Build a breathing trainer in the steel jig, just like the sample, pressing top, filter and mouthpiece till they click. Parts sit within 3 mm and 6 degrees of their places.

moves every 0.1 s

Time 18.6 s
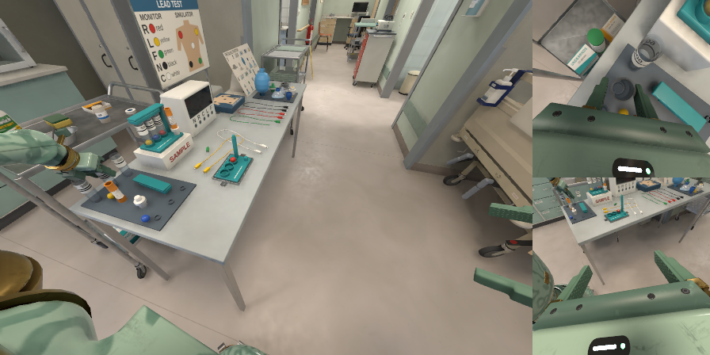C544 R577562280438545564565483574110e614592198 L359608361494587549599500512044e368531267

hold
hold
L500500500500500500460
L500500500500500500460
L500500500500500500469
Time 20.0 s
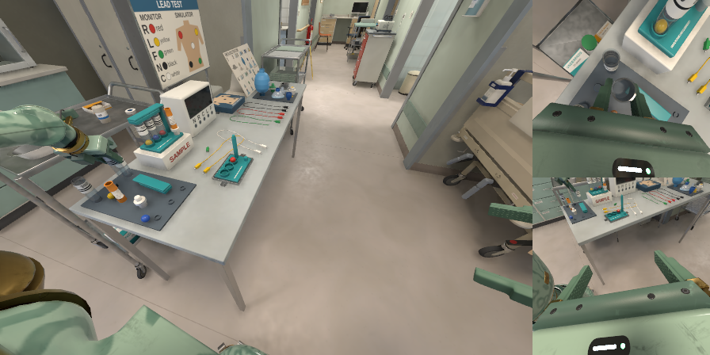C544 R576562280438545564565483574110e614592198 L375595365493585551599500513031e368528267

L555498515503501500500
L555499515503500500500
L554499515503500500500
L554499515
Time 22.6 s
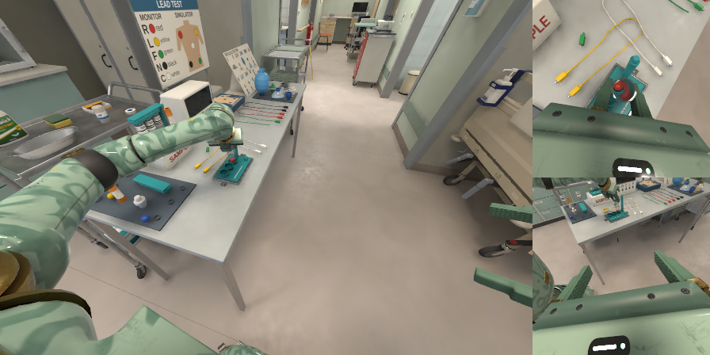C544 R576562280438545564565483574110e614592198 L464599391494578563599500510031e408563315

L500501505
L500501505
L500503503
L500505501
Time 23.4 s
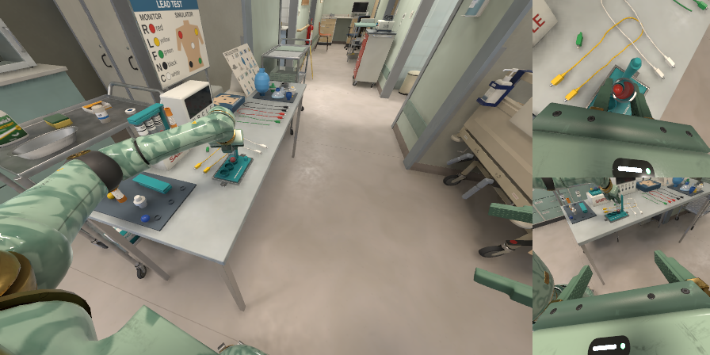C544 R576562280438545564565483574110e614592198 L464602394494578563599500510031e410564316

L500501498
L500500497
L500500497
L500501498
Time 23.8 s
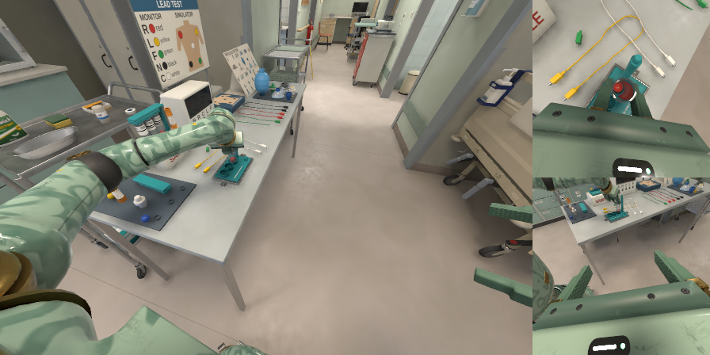C544 R576562280438545564565483574110e614592198 L464603393494578563599500510031e409564315

L500502499
L500502500499499500500
L499502501496499500500
L499502503494500499500
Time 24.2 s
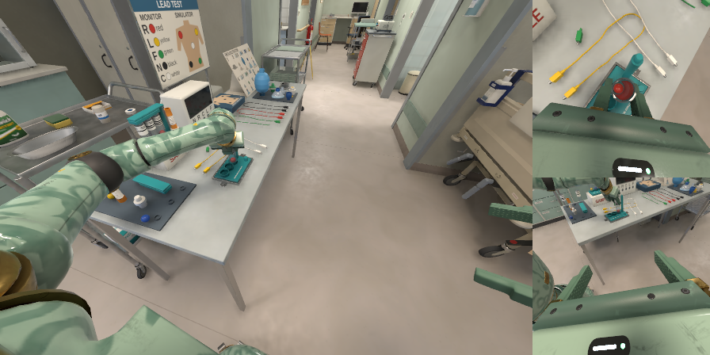C544 R576562280438545564565483574110e614592199 L464604393493579561599500511031e410565316

L500503504493500499500
L500504504493500500500
L500506504494500500500
L499507503495500499500
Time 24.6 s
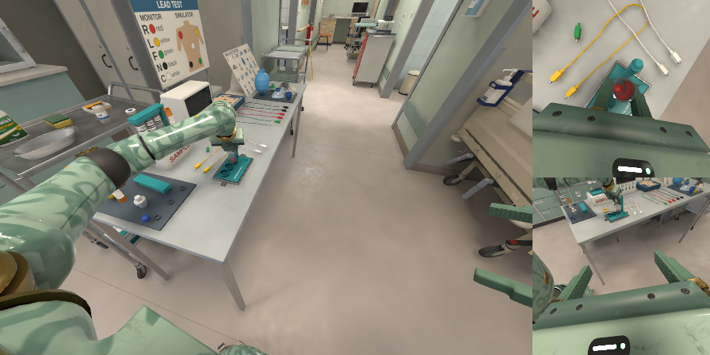C544 R576562281438545564565483574110e614592199 L464604395494585552599500511031e413563318

L500500500500500500500
hold
hold
hold
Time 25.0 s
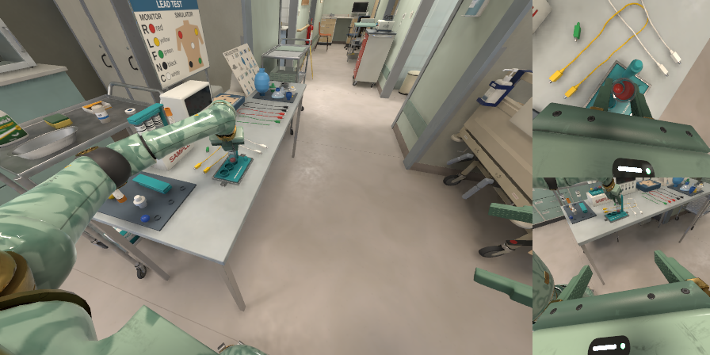C544 R576562280438545564565483574110e614592199 L464604394494585552599500511031e413563318

hold
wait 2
L499500499501500500500
hold
L499501501499500500500
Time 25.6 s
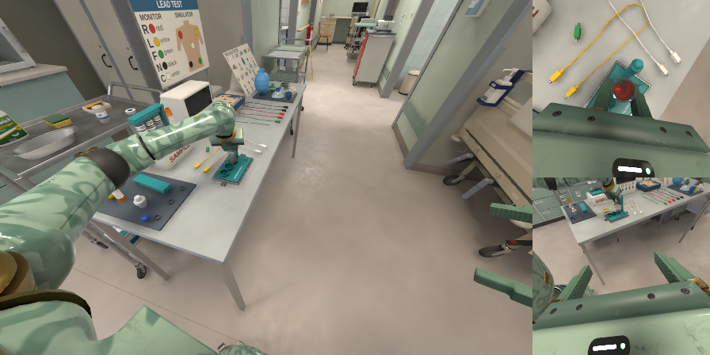C544 R576562280438545564565483574110e614592199 L464604394494585553599500511031e413563317

L500503502496500500500
L500504503494500500500
L500504503495500499500
hold
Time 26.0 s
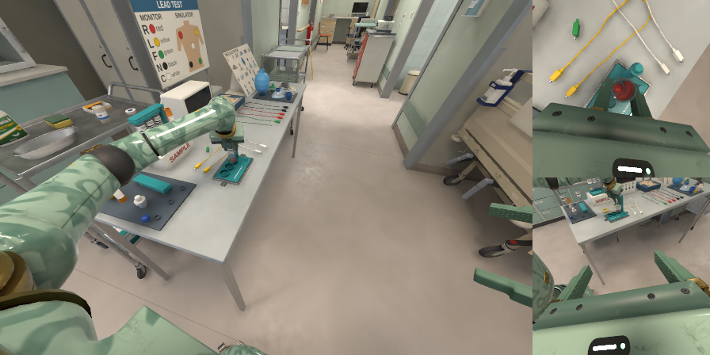C544 R576562280438545564565483574110e614592199 L464605396495588547599500511031e415563319

hold
L500501498504500501500
L500499496508500501500
L500497494510500501500
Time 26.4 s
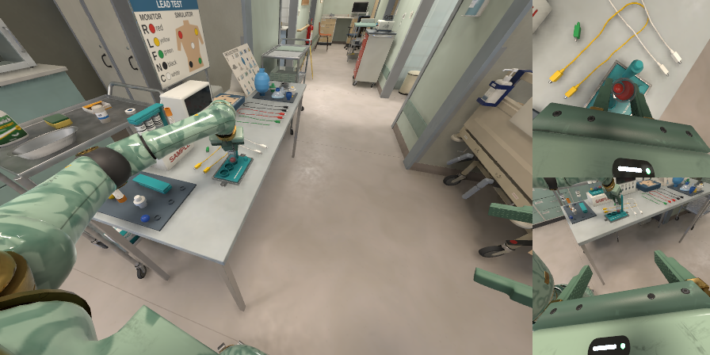C544 R576562280438545564565483574110e614592198 L464604394494584553599500511031e413563318

L501496494510500501500
L501495496507500501500
L500496498
L499497500501500500500
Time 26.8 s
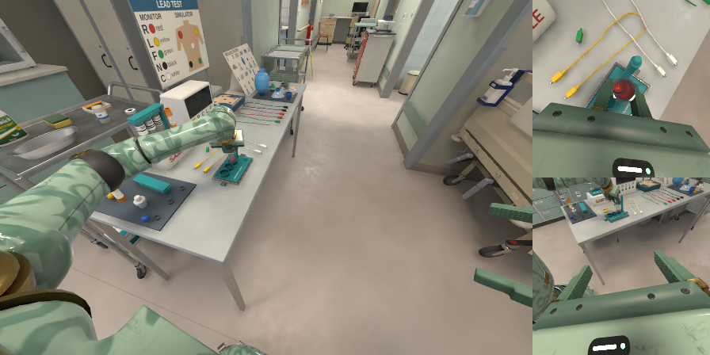C544 R576562280438545564565483574110e614592198 L464603393493580560599501511031e410564316

L500498502
L500498502
L500498502
L499497501
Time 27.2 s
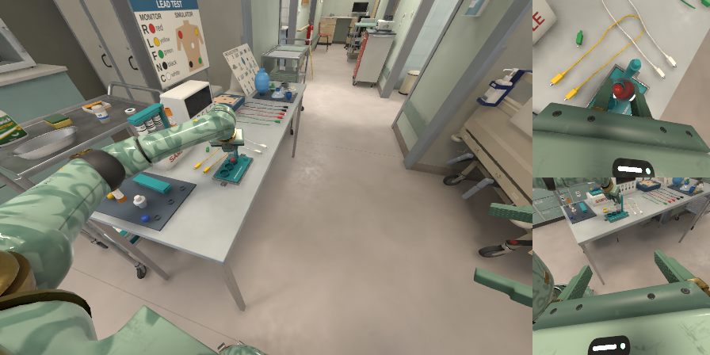C544 R576562280438545564565483574110e614592198 L464602394493579560599500511031e411564316

L500496500
L500495499
L500495499
L500494499
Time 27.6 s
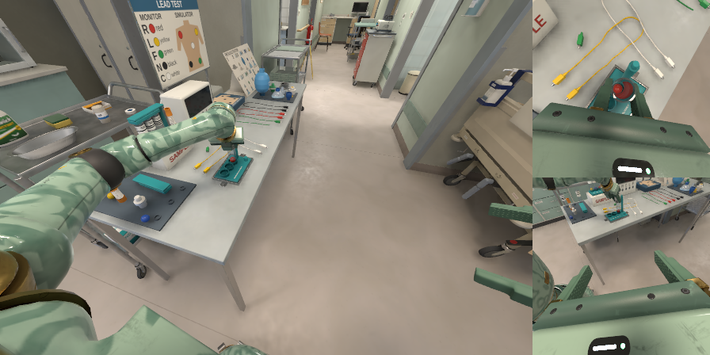C544 R576562280438545564565483574110e614592198 L464600394493579560599500511031e411563316

L500493498
L500494496
L500495494
L501496493
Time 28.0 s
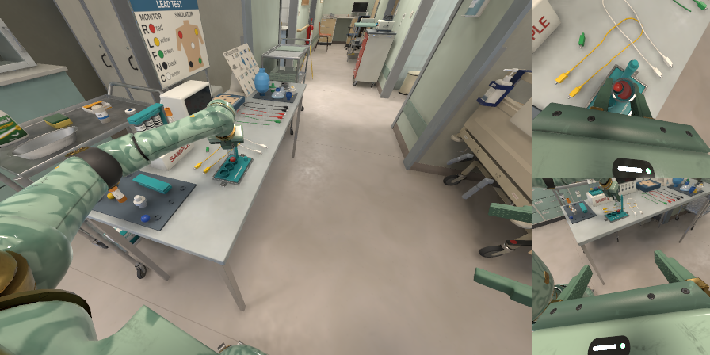C544 R576562280438545564565483574110e614592198 L464598392493579560599500511031e410563316

L501496493
L500497496
hold
hold
hold
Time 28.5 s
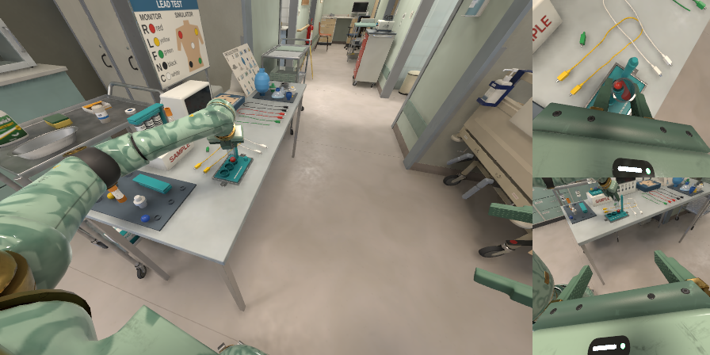C544 R576562280438545564565483574110e614592198 L465597391493579560599500511031e409562316

hold
L500501501
L499503503501500500500
L499504504502500500500
L499503503
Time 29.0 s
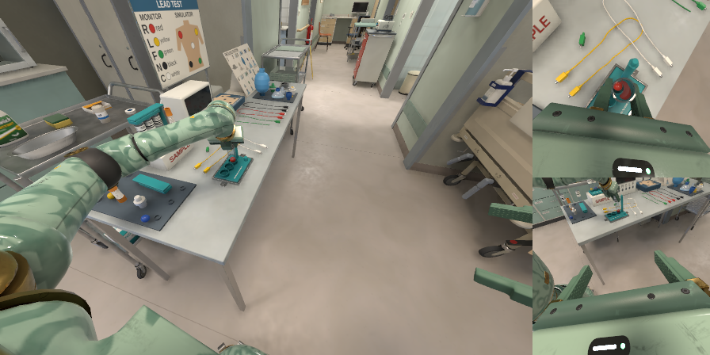C544 R576562280438545564565483574110e614592198 L464599392493579561599500511031e410563316

L500503503501501500500
L500504502501501500500
L499506501
L499506500
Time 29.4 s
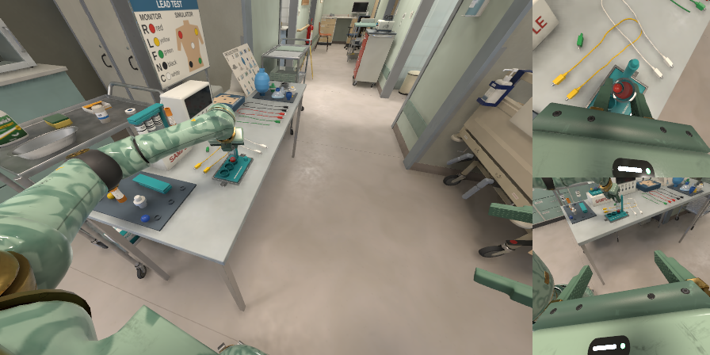C544 R576562280438545564565483574110e614592198 L464601393494578562599500510031e410564316

L499505501
L500503500
L501502499
L501501498
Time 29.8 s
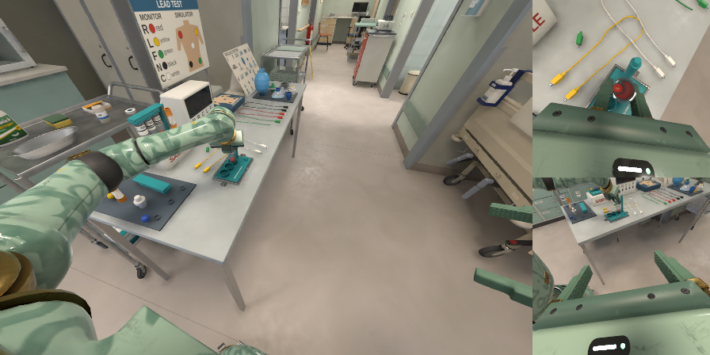C544 R576562280438545564565483574110e614592198 L464603393493578562599500510031e410564316

L500501498
L500501497
hold
L500501499
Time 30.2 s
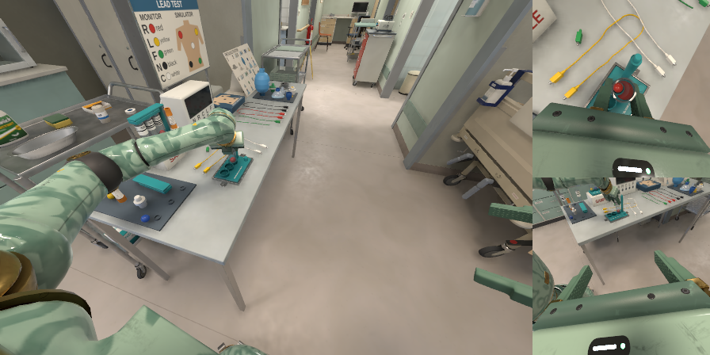C544 R576562280438545564565483574110e614592198 L464603392493578562599500510031e409565315

L499502500499500500500
L499503501496500499500
L500502503494500499500
L500503503493500499500
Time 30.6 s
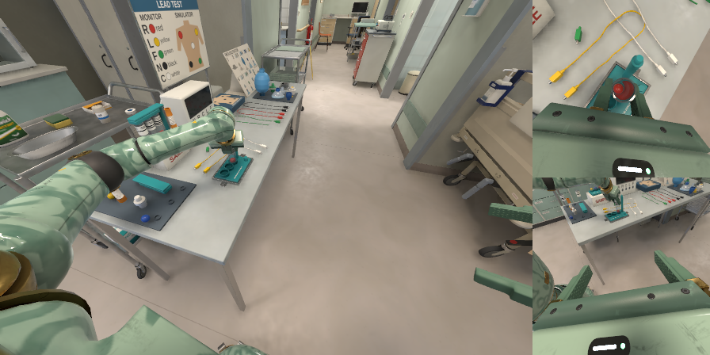C544 R576562280438545564565483574110e614592199 L464604393494581558599500510031e411564316

L500505504493500500500
L499506504493500500500
L499507503494500500500
L500500500500500500500
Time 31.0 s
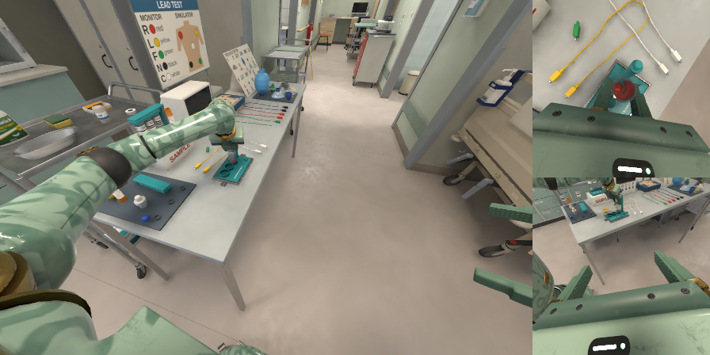C544 R576562281438545564565483574110e614592199 L464604395495586550599500510031e414563318

hold
hold
hold
hold
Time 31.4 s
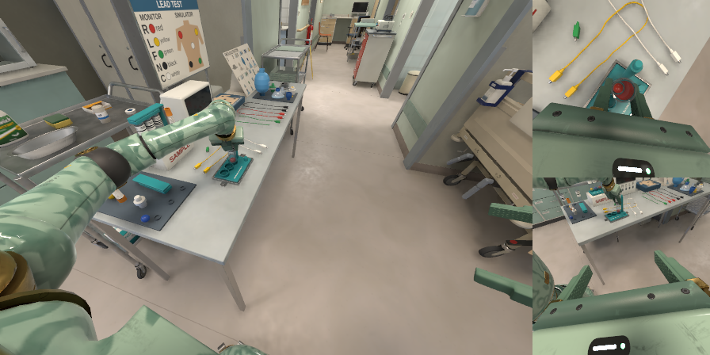C544 R576562280438545564565483574110e614592199 L464604394495585552599500510031e413563318

hold
hold
L499500500501500500500
L500499499
L499500500500500500500
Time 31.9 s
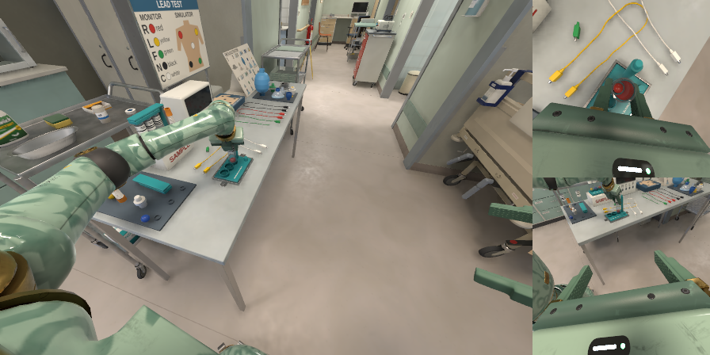C544 R576562280438545564565483574110e614592198 L464604394495585552599500510031e413563317

L500502502497500500500
L499504503494500500500
L500504503495500500500
hold
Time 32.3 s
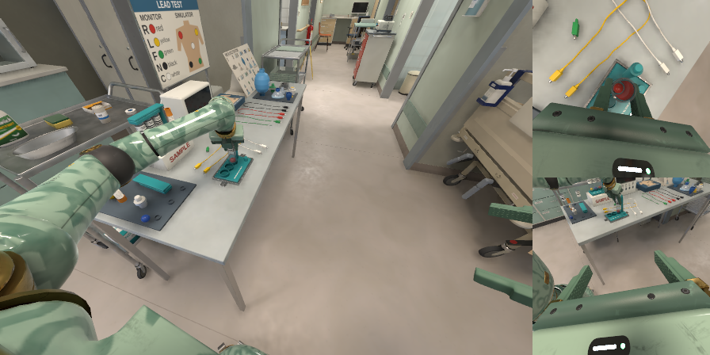C544 R576562280438545564565483574110e614592199 L464605395495588547599500510031e415563319

L500503500500500500500
hold
hold
L500502499502500500500
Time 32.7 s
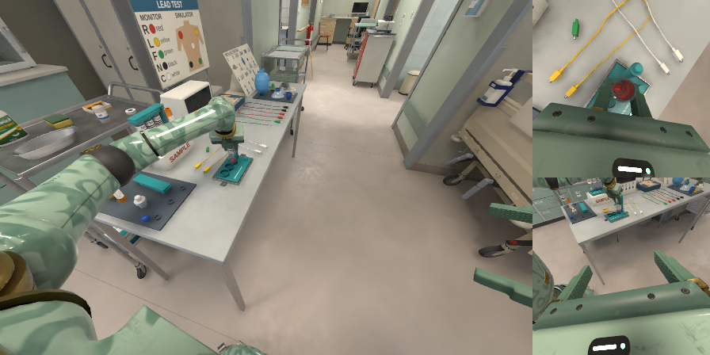C544 R576562280438545564565483574110e614592199 L464605395495588547599500510031e415563319

L500499497506500501500
L500497495509500501500
L500496494510500501500
L501496495508500500500
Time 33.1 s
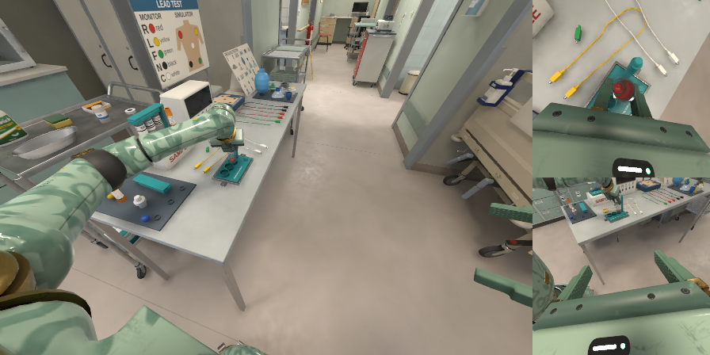C544 R576561280438545564565483574110e614592198 L464603393494581558599500510031e411564317

L500496497505500500500
L500497499
L500498501
L500498502
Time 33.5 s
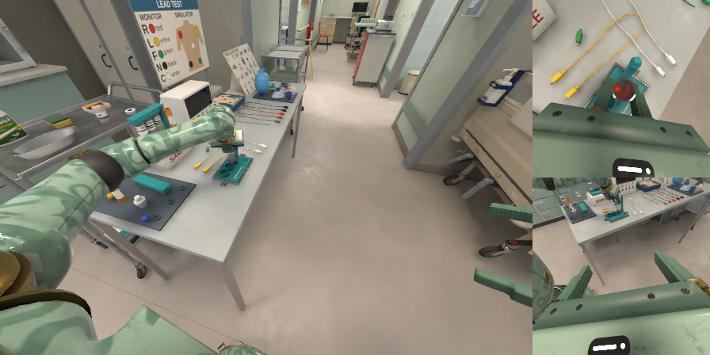C544 R576562280438545564565483574110e614592198 L464603393494580560599500511031e410564316

L500498502
L500498501
L500497501
L499496500
